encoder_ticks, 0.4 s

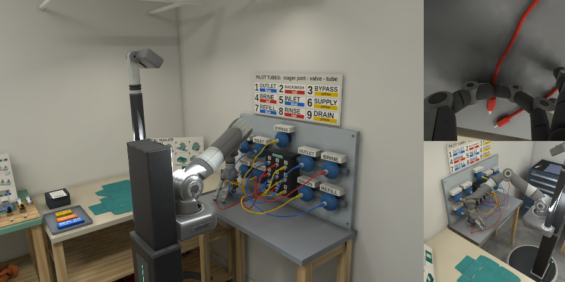R joints -4 59 47 85 -65 70 -153, 567 347 16, -5 -1 -100, -96 -28 5, 0, tips 0 -12 156, 30 106 170, 0 6 159, -30 111 168. Torso joints 720. Base. Camera -611 -1155 810, 56 80 -23, 81 -58 -4
2005,2721,2588,3020,1305,2842,312,0,0,-12,156,30,106,170,0,6,159,-30,111,168,720,0,0,2048

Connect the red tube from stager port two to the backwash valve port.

2012,2659,2605,3056,1352,2845,451,0,0,-2,150,30,96,175,0,-13,147,-30,99,175,721,0,0,2048
